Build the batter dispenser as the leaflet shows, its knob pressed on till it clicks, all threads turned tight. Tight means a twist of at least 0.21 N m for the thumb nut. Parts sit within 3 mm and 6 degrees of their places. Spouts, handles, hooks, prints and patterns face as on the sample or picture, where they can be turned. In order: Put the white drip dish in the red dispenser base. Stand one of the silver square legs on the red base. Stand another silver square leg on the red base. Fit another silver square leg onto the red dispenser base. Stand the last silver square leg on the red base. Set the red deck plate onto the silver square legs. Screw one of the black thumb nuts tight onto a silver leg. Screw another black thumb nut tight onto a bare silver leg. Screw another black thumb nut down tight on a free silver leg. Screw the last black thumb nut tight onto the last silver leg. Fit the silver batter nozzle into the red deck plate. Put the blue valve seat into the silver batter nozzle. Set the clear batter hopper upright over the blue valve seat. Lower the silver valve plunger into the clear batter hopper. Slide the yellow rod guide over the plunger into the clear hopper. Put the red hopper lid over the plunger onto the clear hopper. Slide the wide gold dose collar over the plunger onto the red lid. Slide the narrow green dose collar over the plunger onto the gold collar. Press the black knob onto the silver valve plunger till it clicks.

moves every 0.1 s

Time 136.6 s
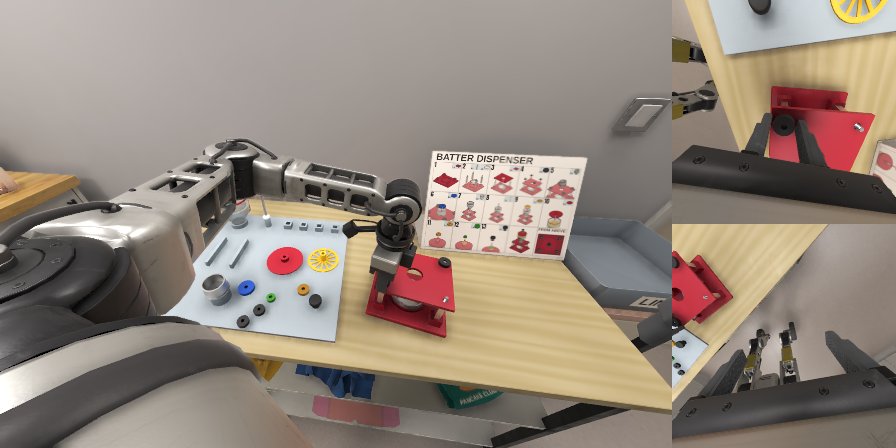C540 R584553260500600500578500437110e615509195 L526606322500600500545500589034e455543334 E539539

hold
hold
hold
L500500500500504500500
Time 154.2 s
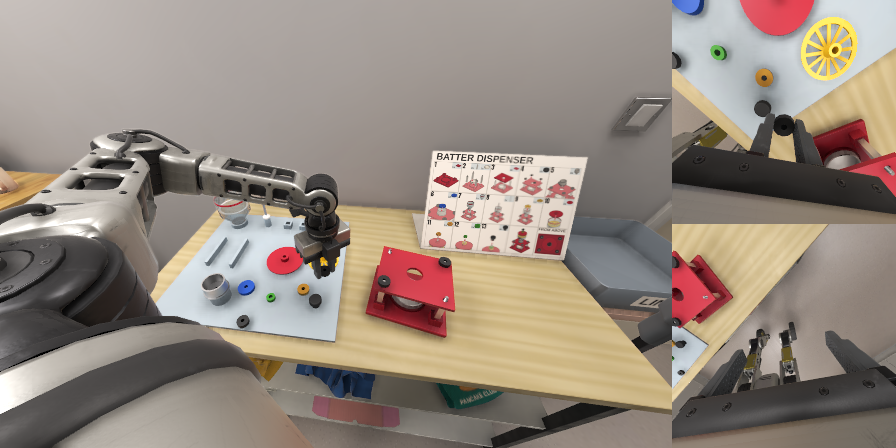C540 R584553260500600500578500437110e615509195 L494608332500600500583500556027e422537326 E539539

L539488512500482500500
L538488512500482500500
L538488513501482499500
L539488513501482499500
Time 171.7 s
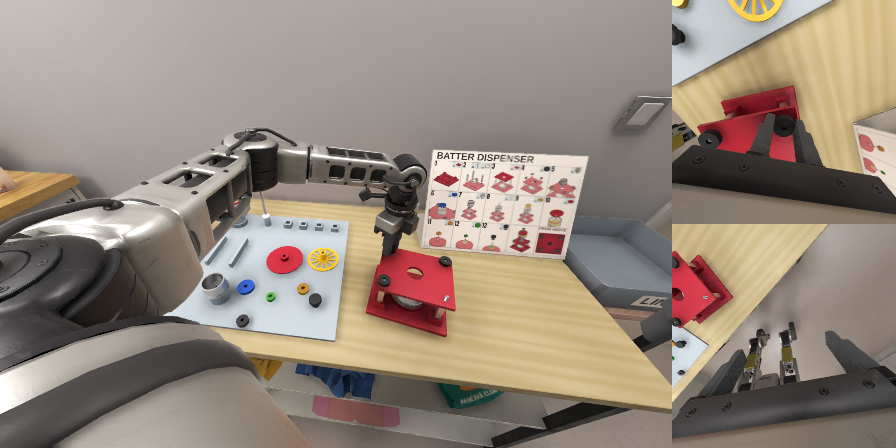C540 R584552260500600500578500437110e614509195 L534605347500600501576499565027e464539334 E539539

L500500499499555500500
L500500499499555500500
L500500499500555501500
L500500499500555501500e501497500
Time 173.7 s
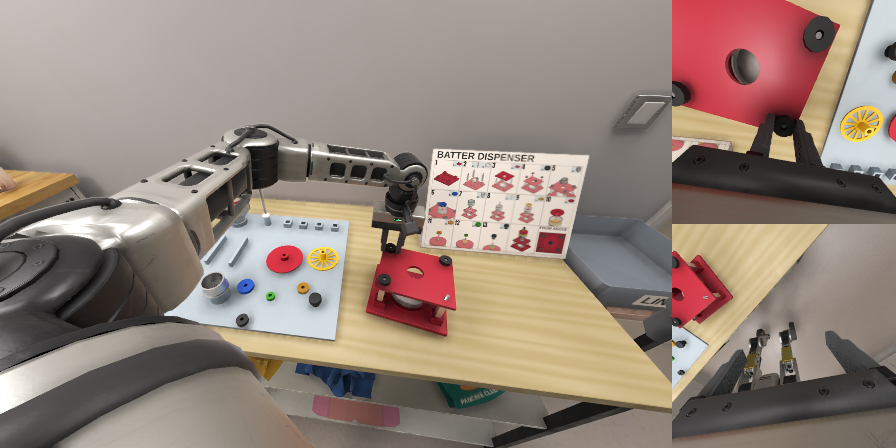C540 R584551260500600500578500437110e614508195 L534605347500600500405500533027e464537334 E539539

L500500500500555500500
L500500500500555500500
L500500500500551500500
L500500500500532500500
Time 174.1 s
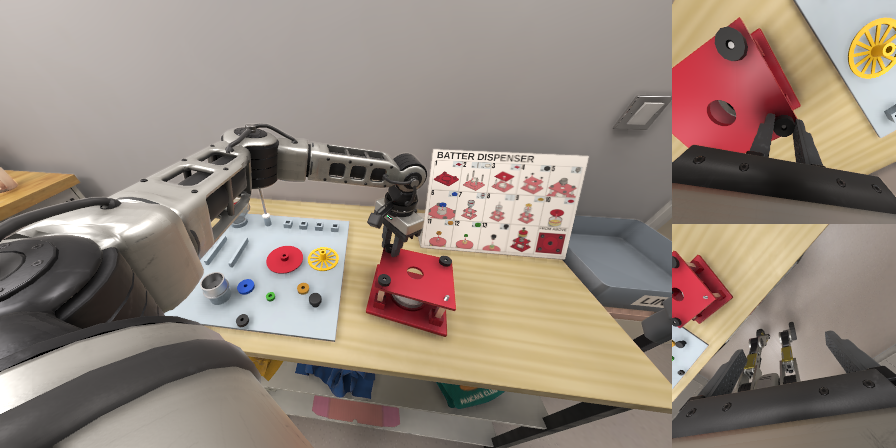C540 R584552260500600500578500437110e614508195 L534605347500600500451500587027e464537334 E539539

hold
hold
hold
L500500500500500500510
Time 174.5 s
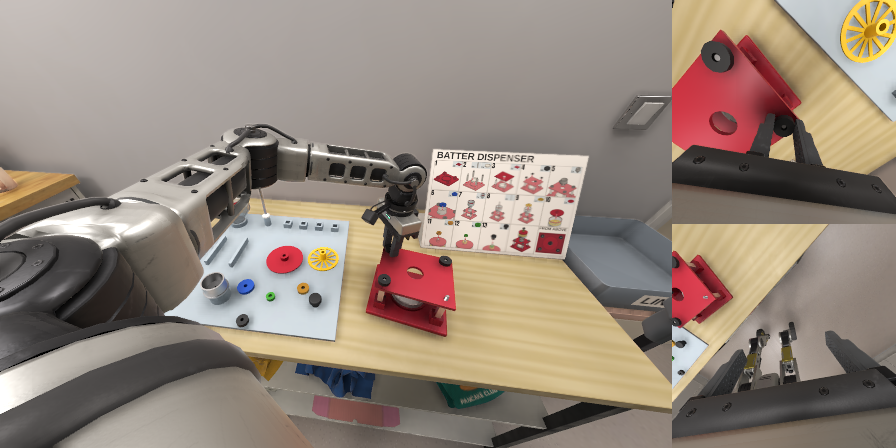C540 R584552260500600500578500437110e614508195 L534605347500600500468500595027e464537334 E539539

L500500500500500500507
hold
hold
L500500500500488500500
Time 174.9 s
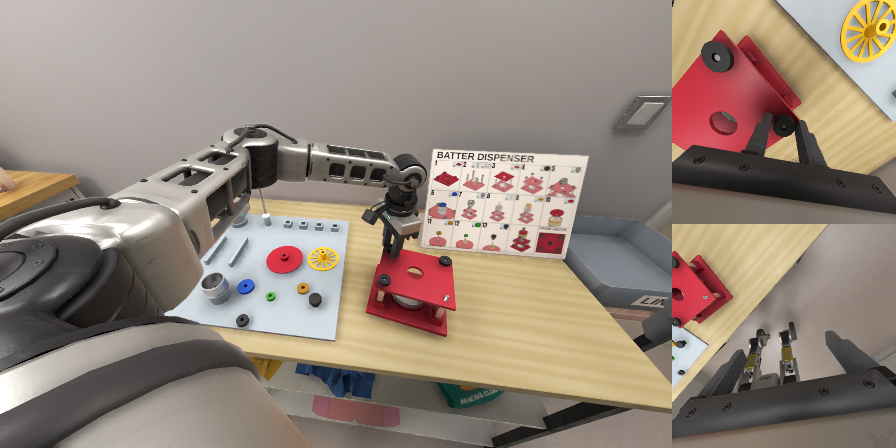C540 R584552260500600500578500437110e614508195 L534605347500600500468500595034e464537334 E539539

L500500500500467500500
L500500500500452500500
L501500500500447500500e502498500
L500500500500446500500
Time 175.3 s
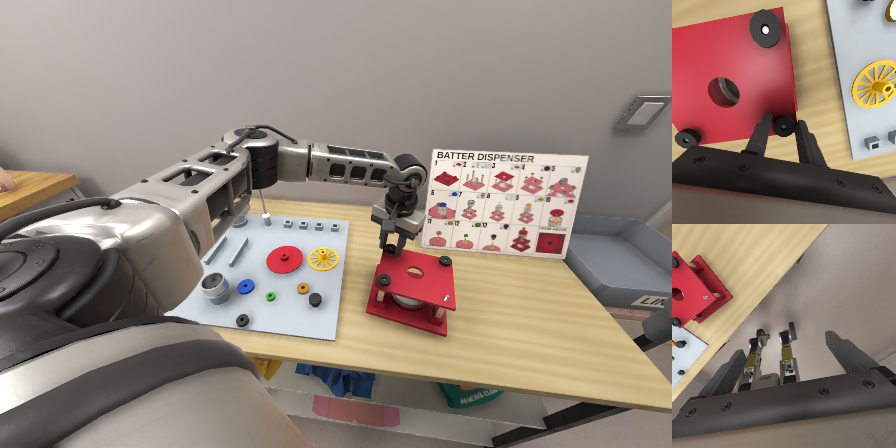C540 R584552260500600500578500437110e614508195 L534605347500600500424500565034e464537334 E539539

L500499500500447500500
L500500500500447500500
L500500500500447500500
L500500500500447499500
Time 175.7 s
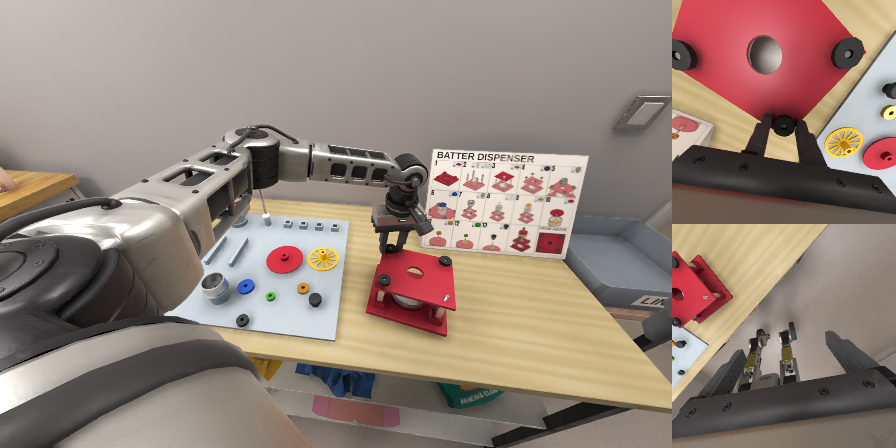C540 R584552260500600500578500437110e614508195 L534605347499600500402499479034e465537334 E539539

L500500500500446499500e498499500
L500500500500446500500
L500500500500447500500
L500501500500447500500
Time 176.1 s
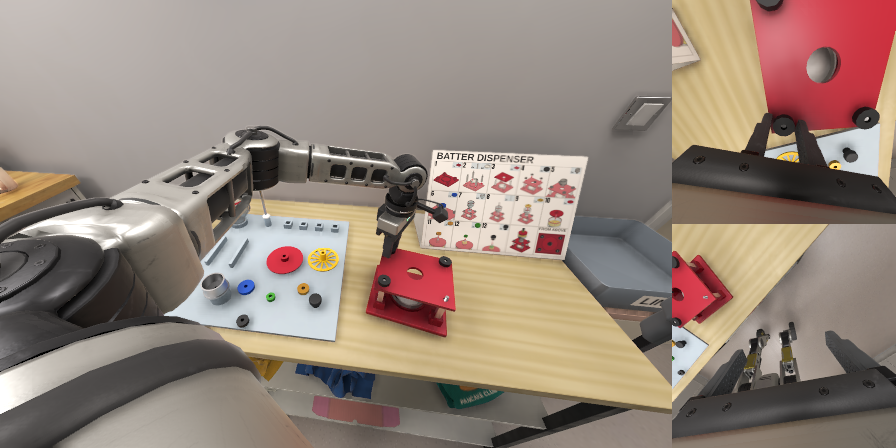C540 R584552260500600500578500437110e614509195 L534605347500600500448500415034e464538334 E539539

L500500500500447500500
L500500500500447500500e499499500
L500500500500447500500
L500500500500446500500
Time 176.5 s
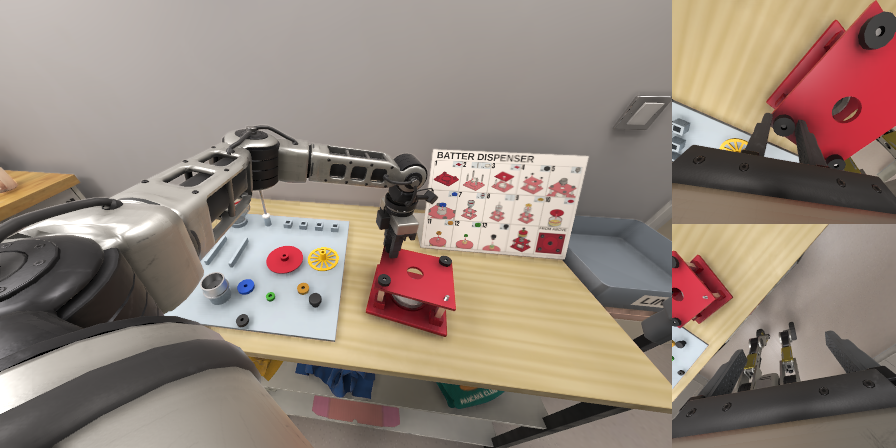C540 R584552260500600500578500437110e614509195 L534605347500600500516500401034e464538334 E539539

L500500500500446500500
L500500500500447500500
L500500500500447500500e499498500
L500500500500447500500
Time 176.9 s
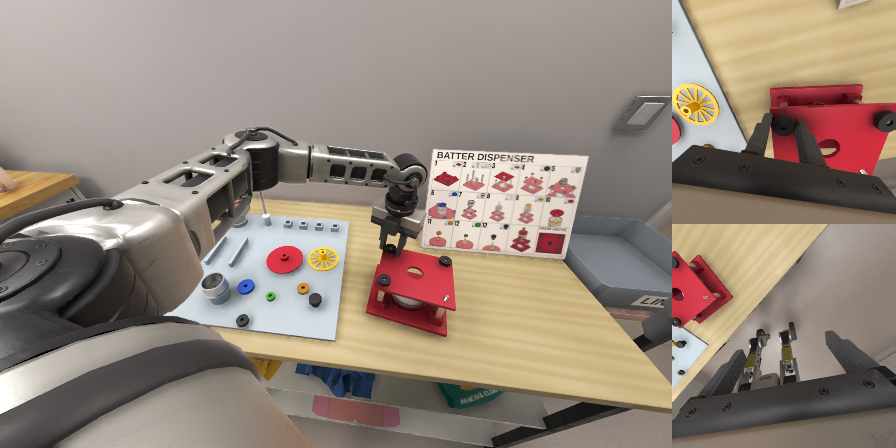C540 R584552260500600500578500437110e614508195 L534605347500600500588500453034e464538334 E539539

L500500500500447500500
L500500500500446500500
L500500500500446500500
L500500500500447500500
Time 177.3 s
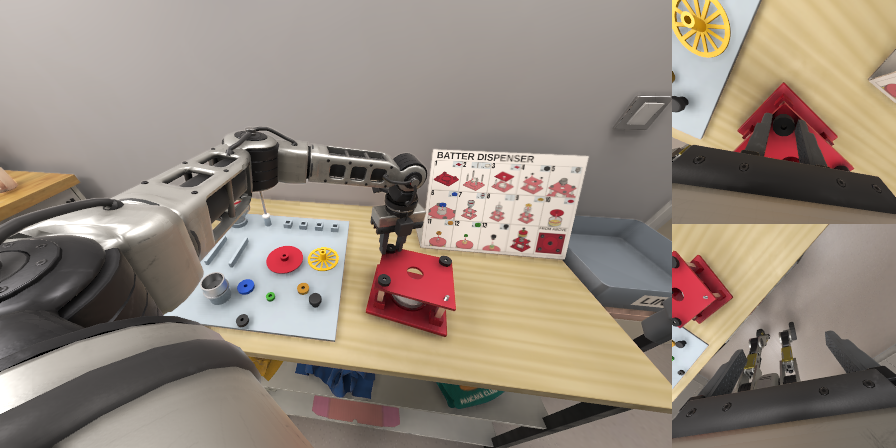C540 R584552260500600500578500437110e614508195 L534605347500600500595500532034e464538334 E539539

L500500500500447500500
L500500500500459500500e499498500
L500500500500481500500
L500500500500495500500
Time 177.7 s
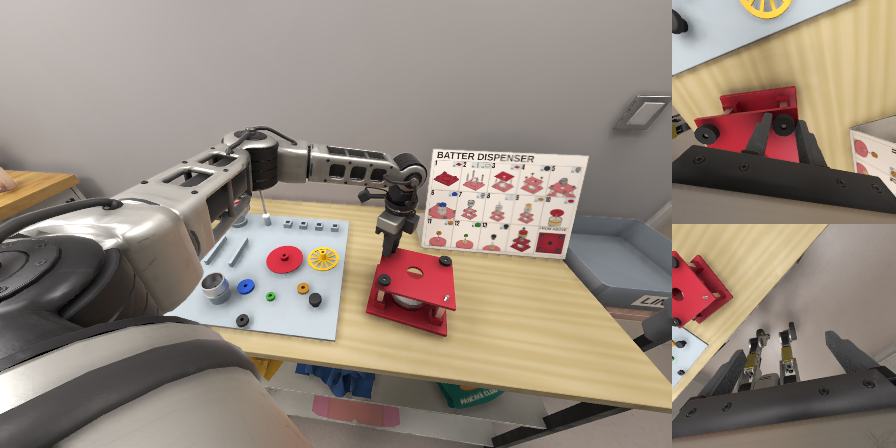C540 R584552260500600500578500437110e614508195 L534605347500600500562500578034e464538334 E539539

hold
L500500500500500500482
hold
hold
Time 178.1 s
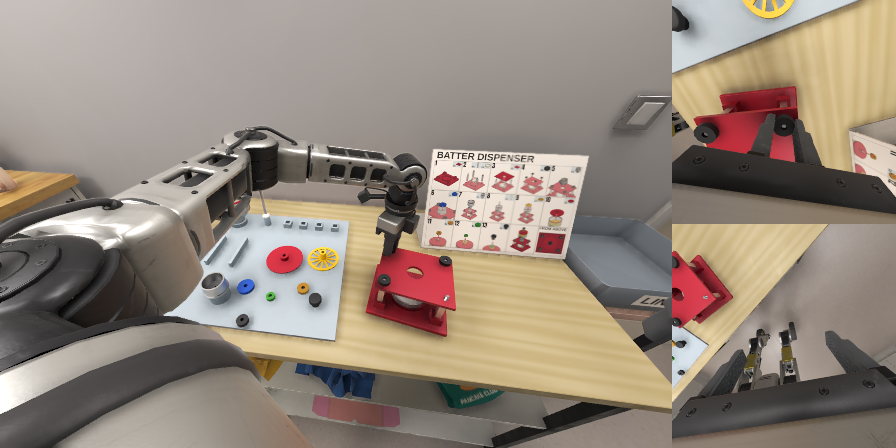C540 R584552260500600500578500437110e614508195 L534605347500600500561500579025e464538334 E539539

hold
L500500500500513500500
L500500500500535500500
L500500500500550500500
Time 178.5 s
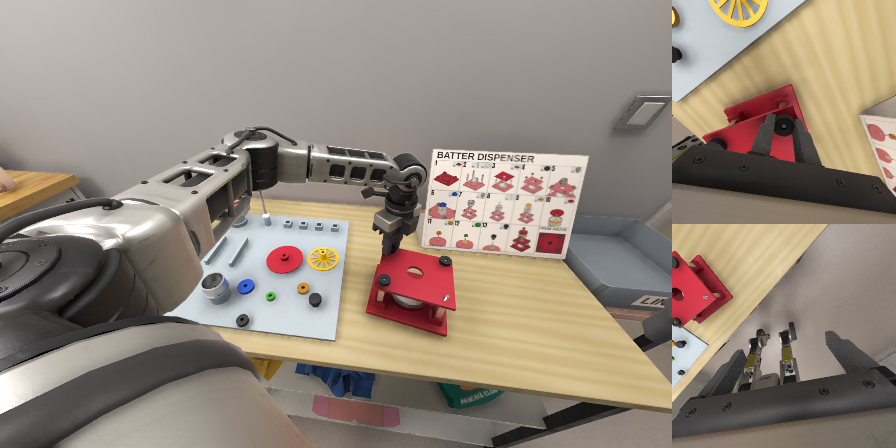C540 R584552260500600500578500437110e614508195 L534605347500600500579500561025e464538334 E539539

L500500500500554500500
L500500500500555500500
L500500500500555500500
L500500500500555500500
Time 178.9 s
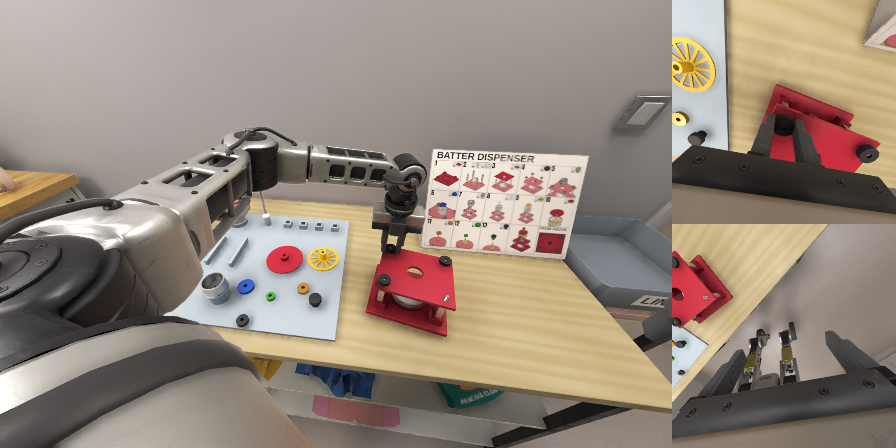C540 R584552260500600500578500437110e614508195 L534605347500600500596499473025e464538334 E539539

L500500500500555500500e500497500
L500500500500554500500
L500500500500554500500
L500500500500555500500
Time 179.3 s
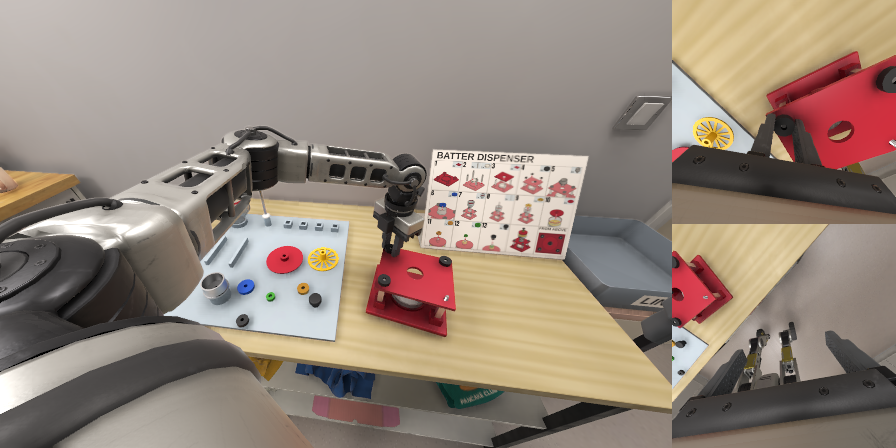C540 R584552260500600500578500437110e614509195 L534605347500600499545499411025e464538334 E539539

L500500500500555500500
L500500500501555500500
L500500500501555500500
L500500500500555500500
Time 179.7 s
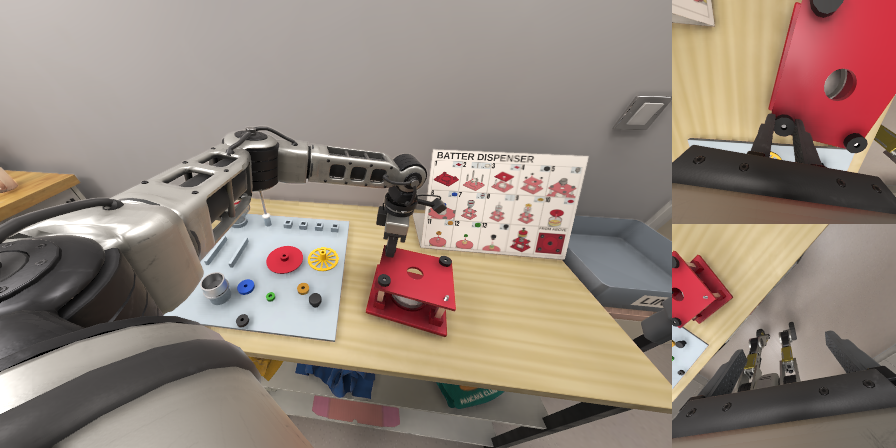C540 R584552260500600500578500437110e614509195 L534605347500600500464500407025e464538334 E539539

L500500500500555500500e500497500
L500500500500555500500
L500500500500555500500
L500500500500555500500
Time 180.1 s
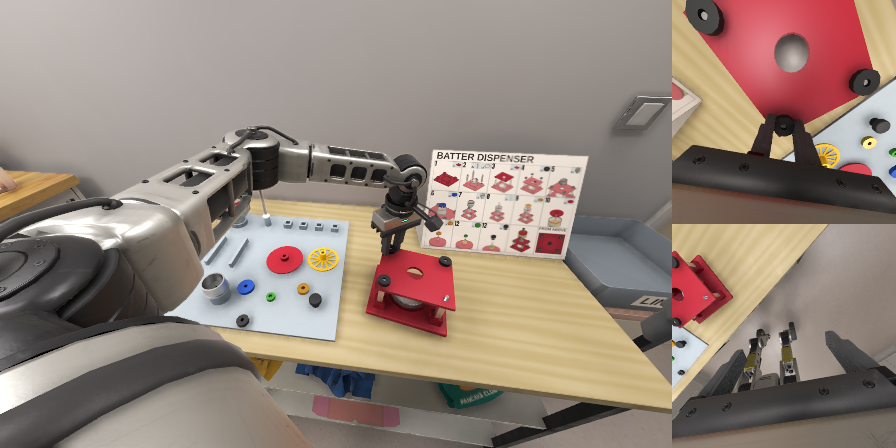C540 R584552260500600500578500437110e614509195 L534606347500600500406500465025e464538334 E539539

L500500500500554500500
L500500500500554500500
L500500500500555500500
L500500500500543500500
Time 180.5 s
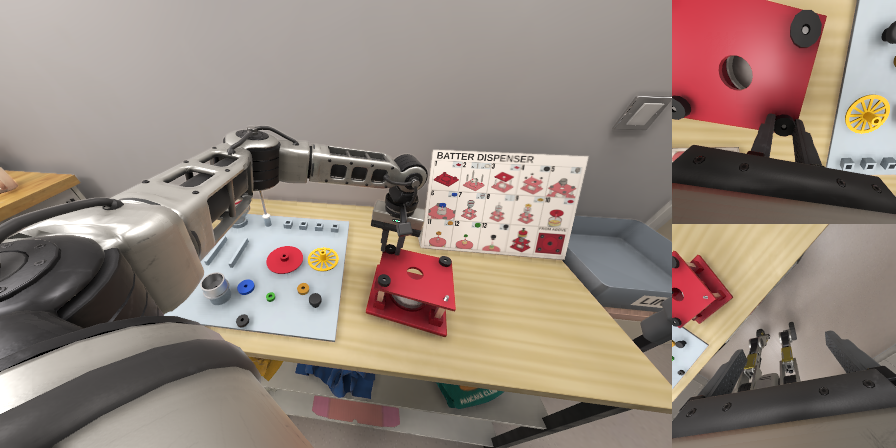C540 R584552260500600500578500437110e614509195 L534606347500600500409500543025e465538334 E539539

L500500500500521500500
hold
hold
L499500500500501500513
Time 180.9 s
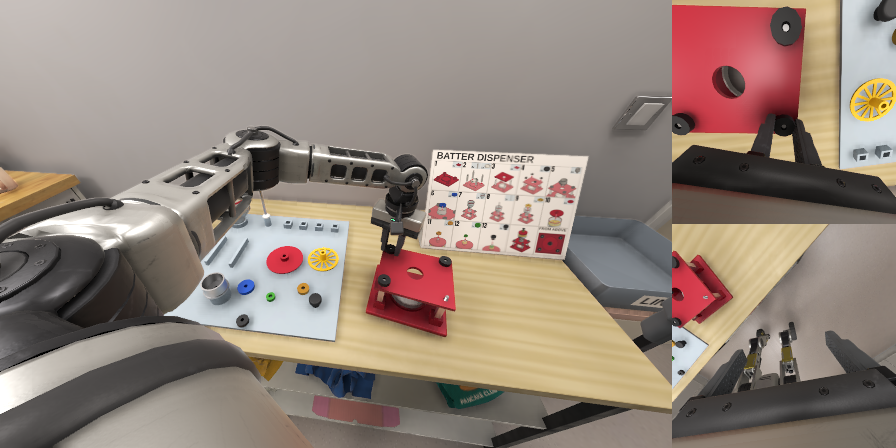C540 R584552260500600500578500437110e614509195 L534606347500600500414500551025e465538334 E539539

hold
hold
hold
L501500500500497500500
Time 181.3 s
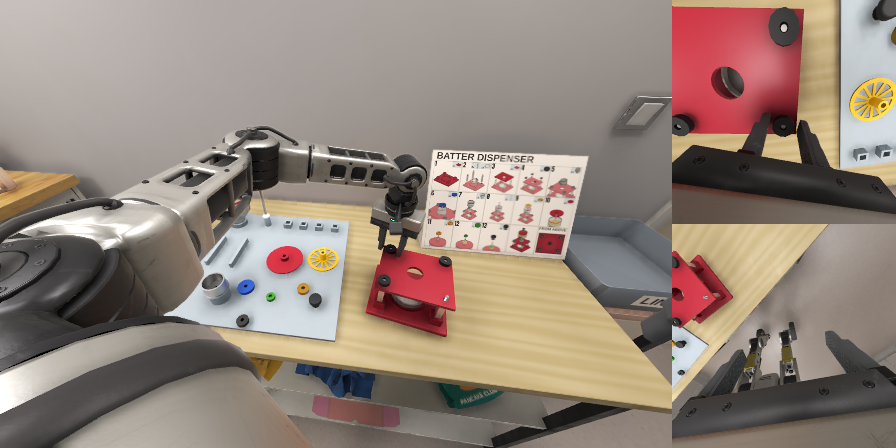C540 R584552260500600500578500437110e614509195 L534606347500600500414500551038e464538334 E539539

L501500500500477500500
L500500500500456500500e499498500
L499500500500447500500
L500499500500446500500
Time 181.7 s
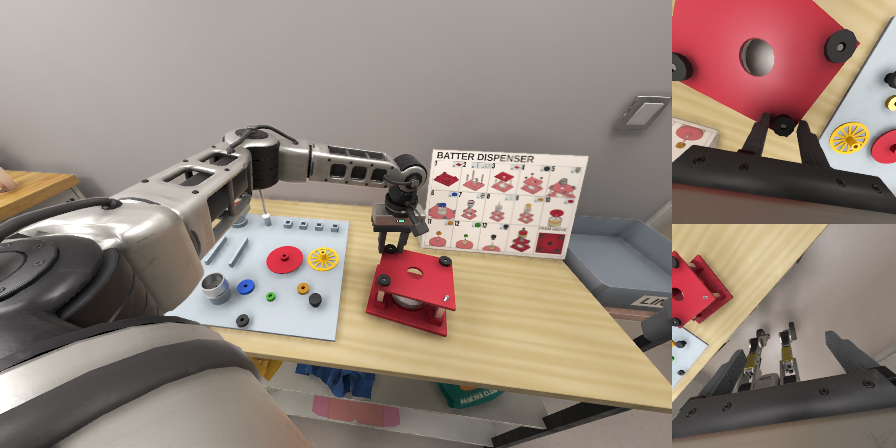C540 R584552260500600500578500437110e614509195 L534605347500600500401500489038e464537334 E539539

L500500500500446500500
L500500500501445500500
L500500500500445500500
L500499500500449500500e499498500
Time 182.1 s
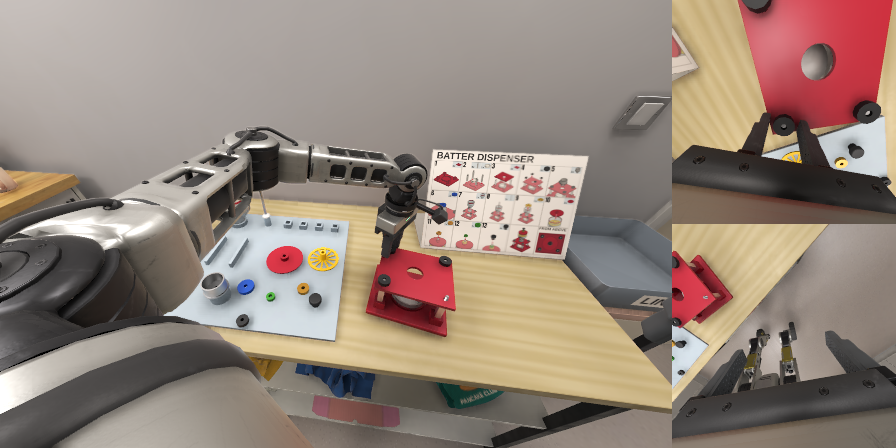C540 R584552260500600500578500437110e614509195 L534605347500600500433500426038e464538334 E539539

L500493500500469500500
L499485499500489500500
L494483497500495500500
L487486495500494500500
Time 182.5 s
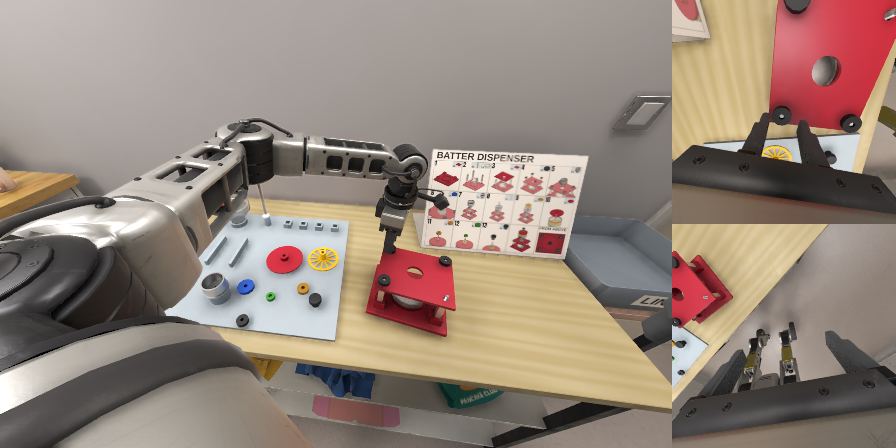C540 R584552260500600500578500437110e614509195 L532599346500600500460500408038e463535334 E539539

L476492491500489500500
L466500487500485500500
L462506485500483500500
L462508484500482500500
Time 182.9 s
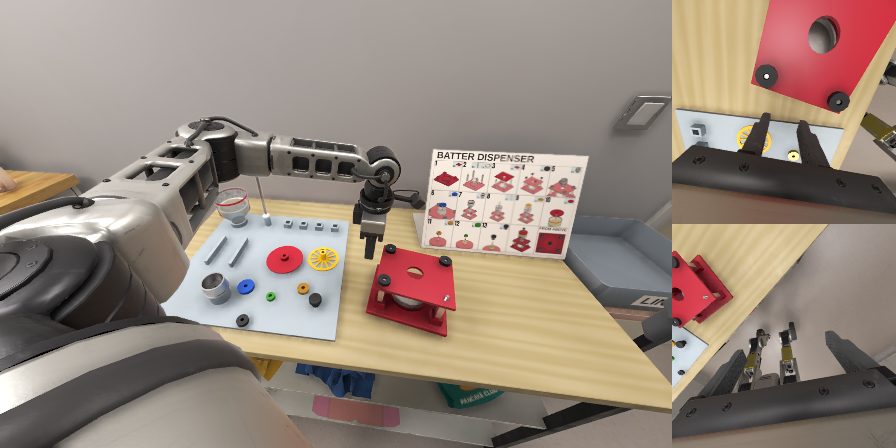C540 R584552260500600500578500437110e614509195 L518600340500600500482500402038e448535334 E539539

L462509485500482500500
L461510485499482500500
L461511484499482500500
L461511484500482501500
